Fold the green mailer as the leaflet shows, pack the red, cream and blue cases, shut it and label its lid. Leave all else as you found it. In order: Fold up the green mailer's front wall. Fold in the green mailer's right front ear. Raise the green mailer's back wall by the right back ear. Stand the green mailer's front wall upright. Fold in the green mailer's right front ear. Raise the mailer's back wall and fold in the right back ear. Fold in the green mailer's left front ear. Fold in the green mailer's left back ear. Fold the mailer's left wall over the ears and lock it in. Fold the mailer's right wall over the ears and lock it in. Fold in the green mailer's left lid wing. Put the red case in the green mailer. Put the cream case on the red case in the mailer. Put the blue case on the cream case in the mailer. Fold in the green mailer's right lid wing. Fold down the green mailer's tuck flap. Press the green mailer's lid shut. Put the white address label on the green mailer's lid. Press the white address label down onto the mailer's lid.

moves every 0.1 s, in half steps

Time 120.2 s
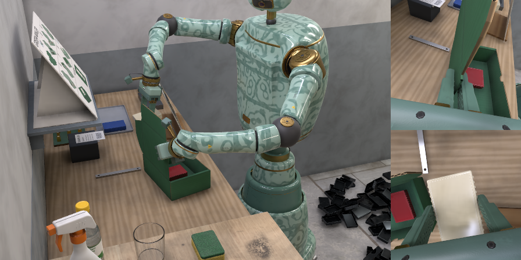C528 R447689641484598492455500589067e463617715 L467688573461554574589500546008e560654542

R574510418498498502500
R561520415496498504500
R551530412497498506500
R541538410497498506500e529524409
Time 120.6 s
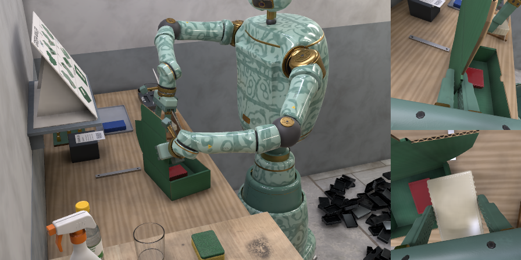C528 R460693622481598491454499589067e467619696 L467688573461554574589500546008e560654542

R535544411495496506500e533530413
R531548413495496508500e537540419
R528552421495498508500
R518562448
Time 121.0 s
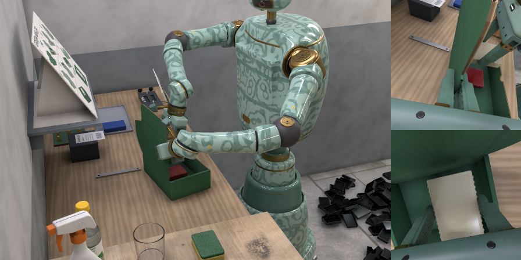C528 R468704603476596488453499588067e476627678 L467688573461554574589500546008e560654542

R506572475
R500572494498498502500
R498566500
R498550502
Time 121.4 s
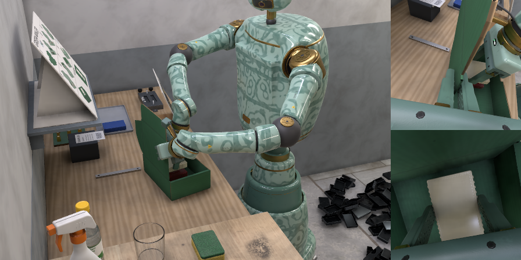C528 R469719600475596487452499588067e479638673 L467688573461554574589500546008e560654542

R498532502500500500512
R498514502
hold
R500500502
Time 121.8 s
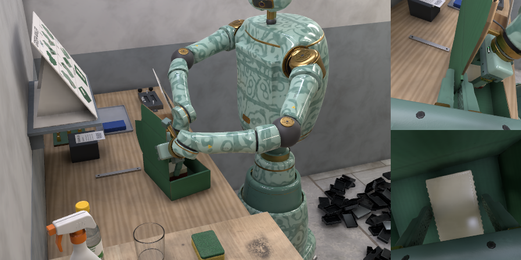C528 R468723600475596487452499588079e480641673 L467688573461554574589500546008e560654542

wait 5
R500498502
hold
R500498500
R500498500
hold
R502480502
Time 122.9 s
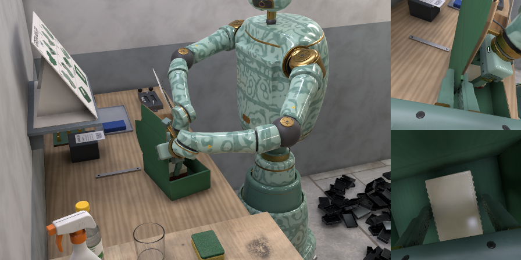C528 R468723600475596487452499588079e480641673 L467688573461554574589500546008e560654542

R506444505
R509418511e481438516
R507410517500500498500e480432522
R495416537502502496500e473438540
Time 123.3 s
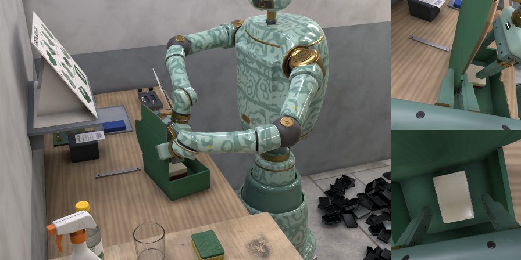C528 R469708602475596487452500588079e476630677 L467688573461554574589500546008e560654542

R479428566503502494500e465442561
R465440587503502492504
R458446598505502492500
R452454600505504492505
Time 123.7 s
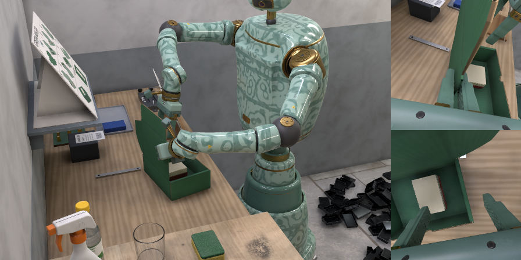C528 R461693622480597490453500588087e468619693 L467688573461554574589500546008e560654542

R444462599505504492500
R433474594503502494505
R423486589
R417498585
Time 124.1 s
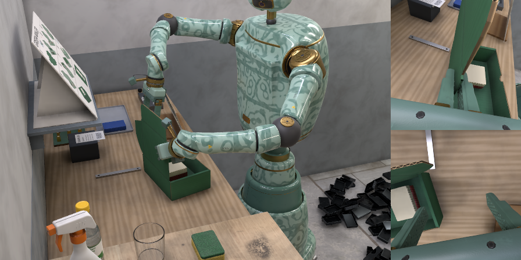C528 R446689641484598491454501589093e464616713 L467688573461554574589500546008e560654542

R414504581
R414508579502502500500
R416514581502504500500
R421520585500504500500
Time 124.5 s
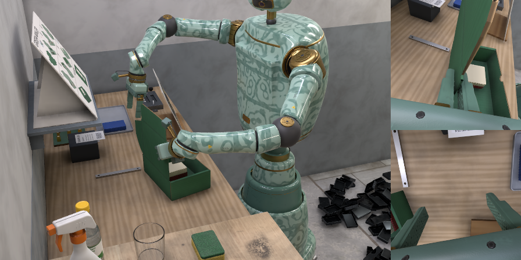C528 R428691658484598492456500590093e463621727 L467688573461554574589500546008e560654542

R427524588500506502500
R435530592500508502500
R441534591500510500500e508522546
R445538589500510500500e507518536
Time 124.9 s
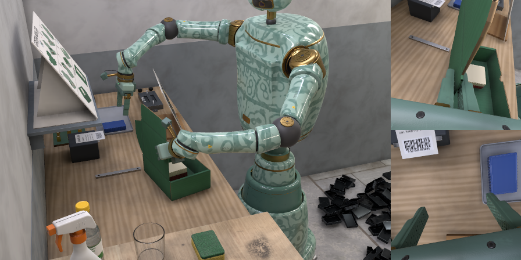C528 R414698678484598493461501592093e464626737 L467688573461554574589500546008e560654542

R453540582502508502500
R458542578500506502500
R466546573500506502500
R472548569500506500500
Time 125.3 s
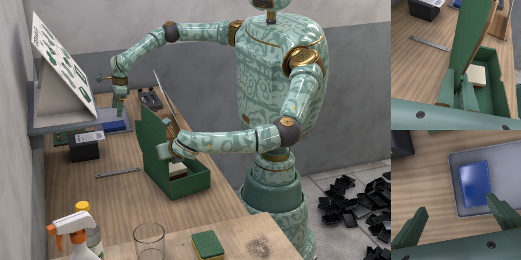C528 R406707693483598494465500594093e465632744 L467688573461554574589500546008e560654542

R475548566500506500500
R482538550
R490516525
hold
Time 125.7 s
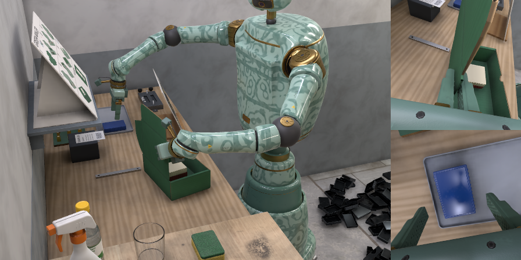C528 R402715703483598494468500595093e466636746 L467688573461554574589500546008e560654542

hold
hold
hold
hold
R502500498
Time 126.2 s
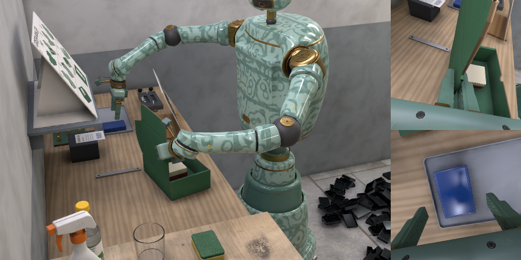C528 R402714703483598494468500595093e466636746 L467688573461554574589500546008e560654542

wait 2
R502498500
hold
R500502500
R498516498
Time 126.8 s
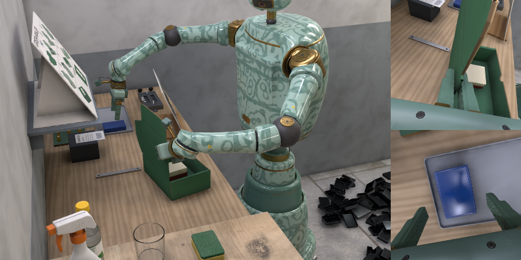C528 R402715703483598494468500595093e466637746 L467688573461554574589500546008e560654542

R496532496
R494540497
R494540497
R494538498
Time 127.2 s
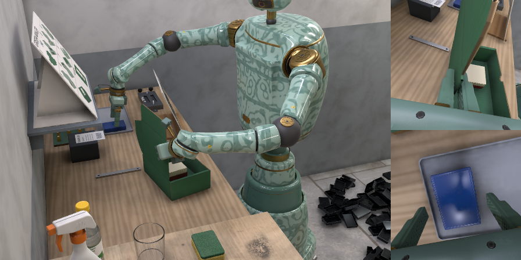C528 R400724702483598495467500595093e466641741 L467688573461554574589500546008e560654542

R496534498500500502493
R498522500
hold
R500500500
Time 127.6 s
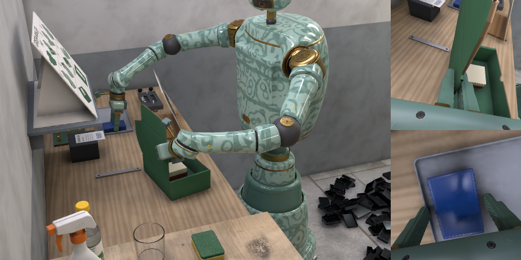C528 R400728702483598495467499595086e466645739 L467688573461554574589500546008e560654542

R500498500500500500477
hold
hold
hold
R500498500500502500492
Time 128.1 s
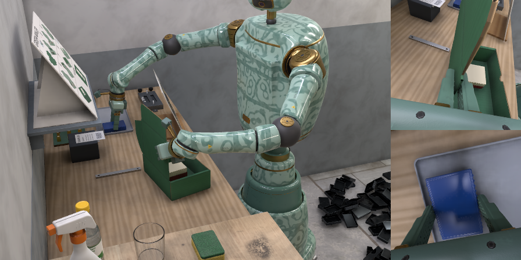C528 R400728702483598495468499595067e466645739 L467688573461554574589500546008e560654542

hold
R502498500500500500500
hold
hold
R500500502
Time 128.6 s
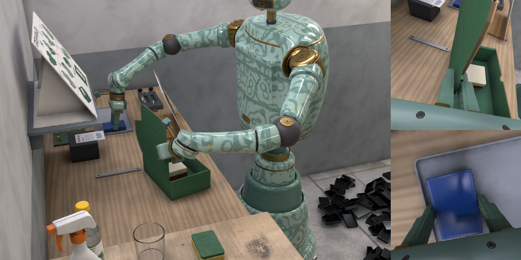C528 R400728702483598495468499595067e466645739 L467688573461554574589500546008e560654542

hold
R502482500
R504454502e497468518
R507430493e498454522
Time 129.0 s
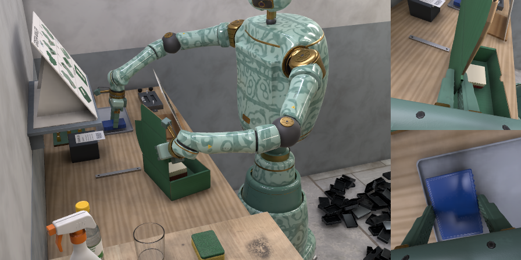C528 R400724702482598495468499595067e466642741 L467688573461554574589500546008e560654542

R514420479500498500500
R524420454500496498500
R534424427500494498500
R545432408500492500500
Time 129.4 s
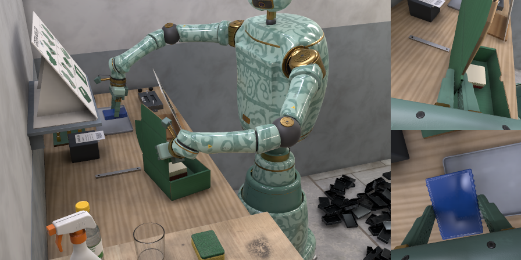C528 R403709695483598494466500594067e465632742 L467688573461554574589500546008e560655542

R554440403500490500500
R562448403500490498500e493462462
R568454404500490498500
R573460406500490500500
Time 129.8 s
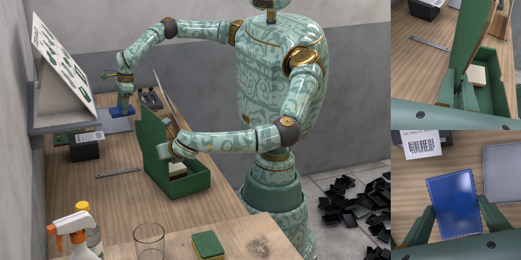C528 R417695671483598493459500591067e463624734 L467688573461554574589500546008e560654542

R579468407500492500500
R583474409500494498500
R587480413
R591486416
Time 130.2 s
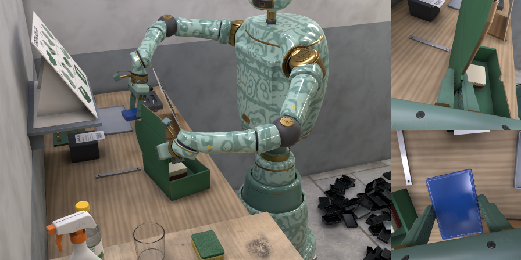C528 R435690651484598492455500589067e463619723 L467688573461554574589500546008e560654542

R594490418498498500500
R590498418
R581508415500498500500
R569518410e518500406
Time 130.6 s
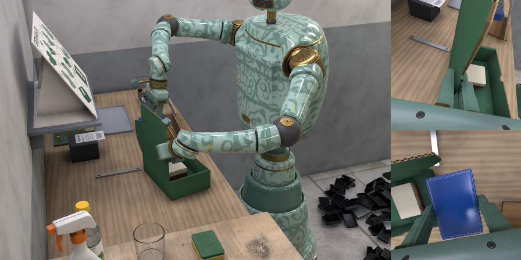C528 R454689633484598492454500589067e465617707 L467688573461554574589500546008e560654542

R557530407500498500500
R546538406
R538544407498496500500
R533550411
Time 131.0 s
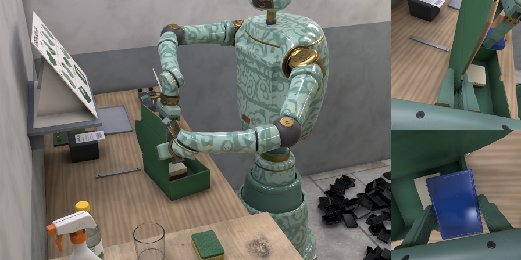C528 R464698613484598493453499588067e471622686 L467688573461554574589500546008e560654542

R528556419498498500500
R519564442498498500500
R510572473
R500564494
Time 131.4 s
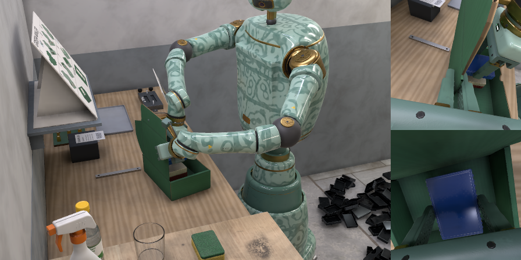C528 R469711600484598492452499588067e479634673 L467688573461554574589500546008e560654542

R496544502
R498524502500500500512
R500510502
hold
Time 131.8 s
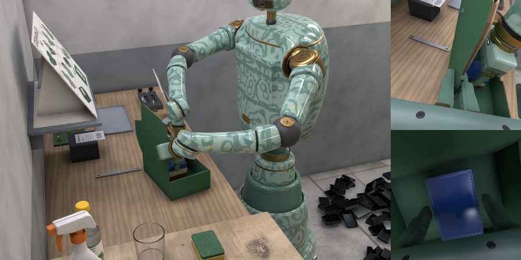C528 R469718600484598492452499588079e480639672 L467688573461554574589500546008e560654542

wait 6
R500498502
hold
hold
hold
R503462508
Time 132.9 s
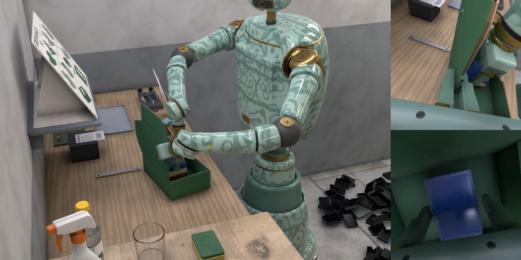C528 R468718600484598492452499588079e480639672 L467688573461554574589500546008e560654542

R503426518e478442522
R496414530496500498500e467432541
R487420543492498495494
R469438561487498487500
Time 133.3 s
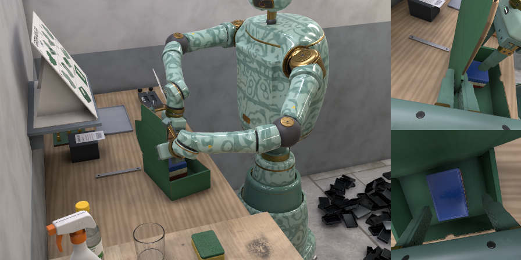C528 R468702606486598489451503587077e473626681 L467688573461554574589500546008e560654542

R454454576482498481480
R447464583480496480500
R447466585478496480481
R449466584478498480500
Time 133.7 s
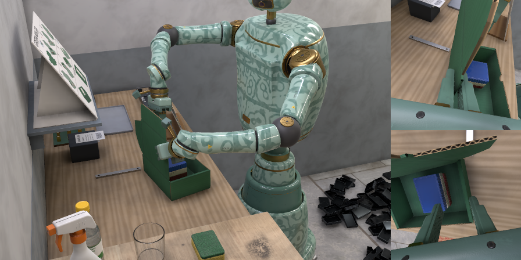C528 R458694621498597476451520585043e463626707 L467688573461554574589500546008e560654542

R446466581478498480481
R435472566474498480500
R421480545468498483488
R412496505467500489500
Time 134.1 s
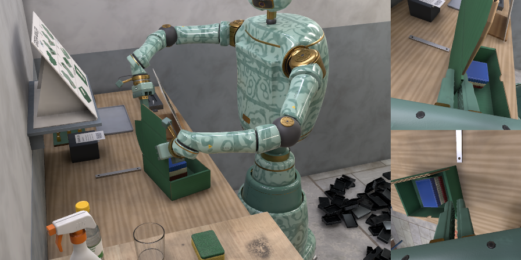C528 R443687637514589456455546577004e462632727 L467688573461554574589500546008e560654542

R411508469467500495495
R435514445472502498500
R465514437476502500500
R503510438484502503500e503516462
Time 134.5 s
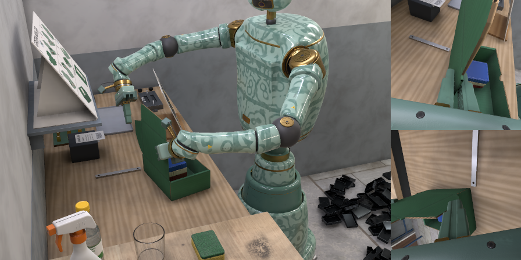C528 R429690627517577438457562565000e463642719 L467688573461554574589500546008e560654542

R534508445
R552504472502500498500
R556502499507496489500
R557500511509494483500
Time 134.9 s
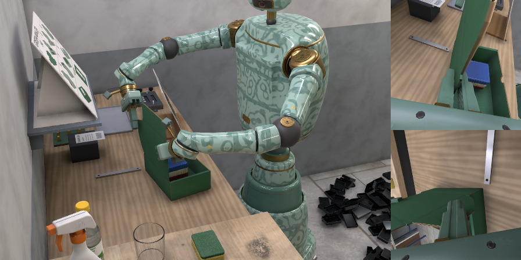C528 R437691621519576438458563565000e463642717 L467688573461554574589500546008e560654542

R561498507510492481500
R562498493509492485500
R562500479507496489500 L500498502500498502495
R558506477507506487500 L504498506495494510495
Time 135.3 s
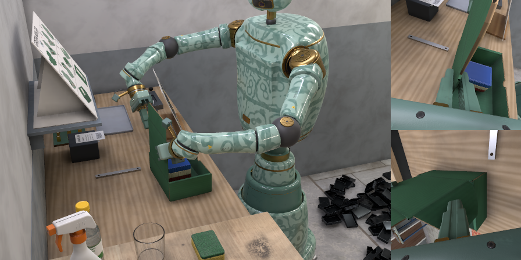C528 R449691621529577444463563568000e463641717 L468688573463554575590501544009e560654542

R551510484507516483500 L513500509490492521495
R544520500510528477500 L525504512483490534500e576508478
R539528511516536471500 L534510517478490546500e593510478
R534534517522540472500 L538514519474492550500
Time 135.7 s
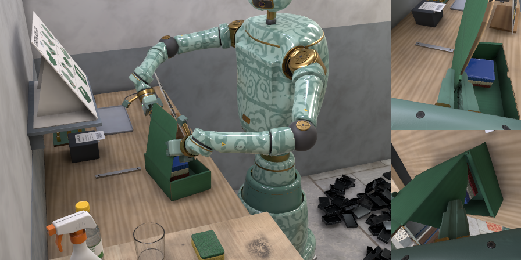C528 R459695620531577444487561578000e463641718 L473690576448552567585526546007e574656539

R528538518526538480500e496478498 L538518521472496550500
R521542516525526492500 L536522521472498550500
R517540513520512502500 L532524519476500546500
R511524507 L519516510484500527500
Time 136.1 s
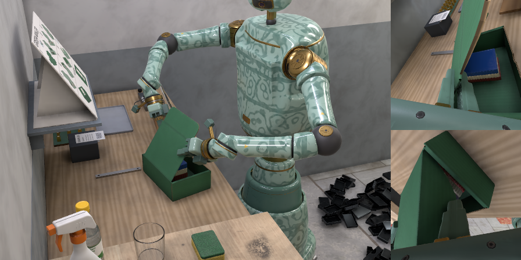C528 R464704624526584453508547588000e463637717 L480694580429542557568563538007e590660539

R504506502504500502500 L506506503
hold
L500500502500500500500
L500500502
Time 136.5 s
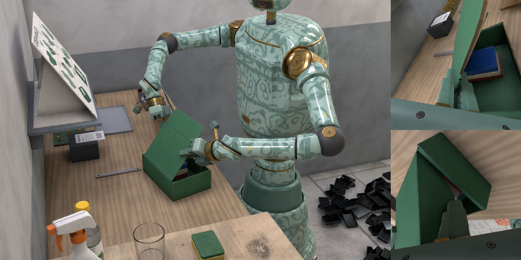C528 R464705624525585454508545589000e463637717 L481695580428541555565567536007e592661539

R500494504 L500500502500500502500
R498466524500496506500 L502506504497500506500
R495432541501490512500 L506508503495500510500
R506418530502482524500 L506506505495500510500
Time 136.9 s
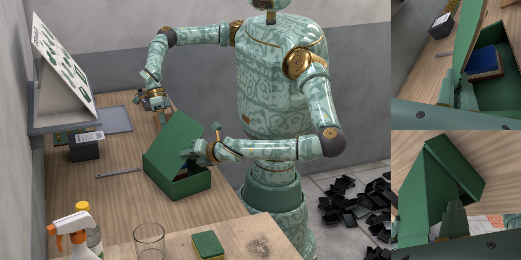C528 R463696629522587456501545589000e462632721 L482696581426539555562571534007e593662539

R521418508505472536500 L506504503497500508500
R527420492506468544500 L504504502497500506500
R531424481505468542500 L504504502498500506500
R541448459507474534500 L504502502498500504500
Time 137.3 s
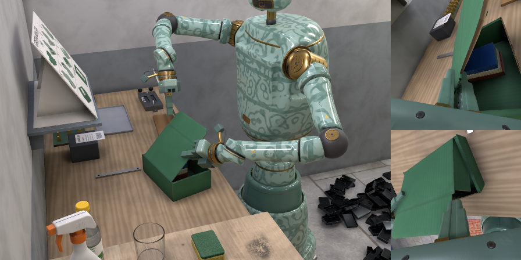C528 R469679626504592462468537587000e463617719 L483697581424537554559574533007e595663540

R553476433508482525500 L502502502498500504500
R558494419508486519500 L502502500
R557502415505488518500 L502502500500500504500
R555504415505490516500 L502502500498500504500
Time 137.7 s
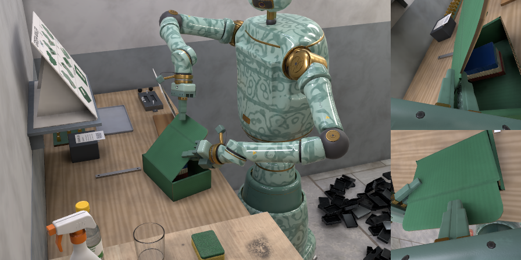C528 R481678609494594467454527585000e468610698 L483697581423536553557576532007e595664541

R556504419505490514500
R553510435503492512500
R547520460503494510500 L500500500
R535534489 L500500502498500502500
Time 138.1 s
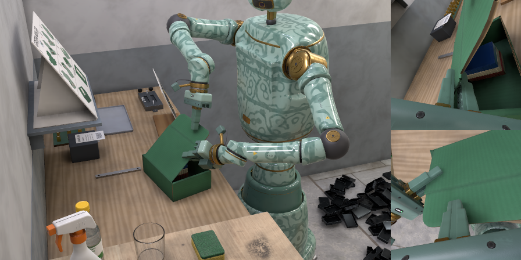C528 R492681597487595470447519583000e477609680 L483697581423536553557576531007e596664541

R529546506
R525556512e501520490
R523560512e499524492
R515560507e497534492
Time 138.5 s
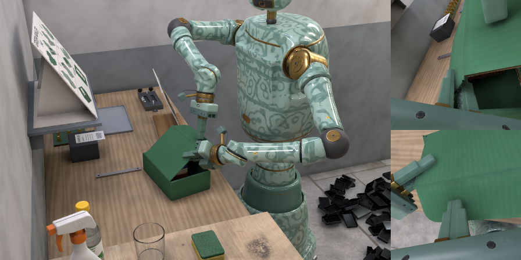C528 R496692599487594469447520583000e478613678 L484698582423536553556577529007e596664541

R500562500e497538492 L498496498
R481558492e497544492 L498496498502496506500
R473554486 L502500502499498512500
R479550492 L511514509490500525500
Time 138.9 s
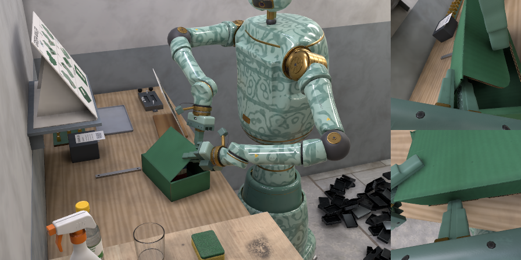C528 R493703597488595470447520583000e477621676 L484699581421532552551582527007e597666542

R490546497 L519532514481502538500
R500538504 L521540514479500542500
R506526505 L519538510481500538500
R504512506 L515526507488500523500
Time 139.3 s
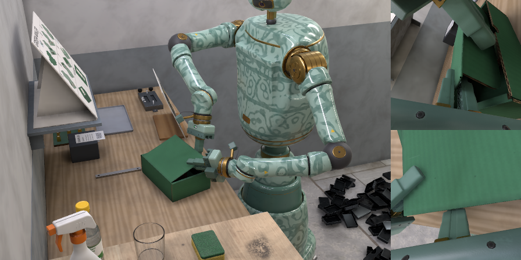C528 R494711597488595470447520583000e478627675 L487706583413517547526596514007e605683557

hold
hold
hold
hold
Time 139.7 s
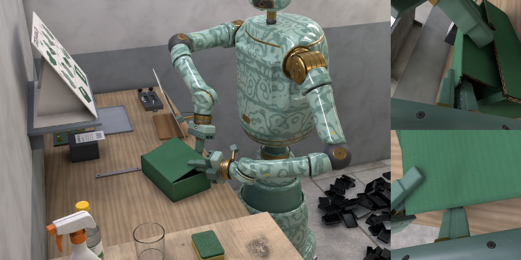C528 R494711598488595470447520582000e478627675 L487706583413516546524596513007e606686560

R503474512504502506500
R506450524511500509500
R488434525521498514500
R463436517527498516500
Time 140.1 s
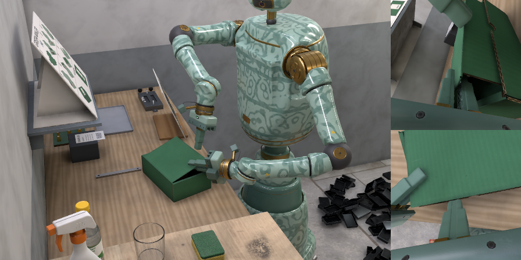C528 R493702601482596478446509584000e479619674 L487706584413516547524596513007e606686560

R438468497519500510500
R418504481
R408524475
R414526475
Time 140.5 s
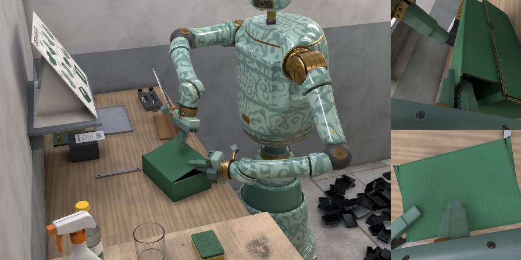C528 R475701598478597486446500584000e480621672 L487706584413516547524596513007e606686560

R445530484
R480532496 L500502502502502500505
R496520500
hold
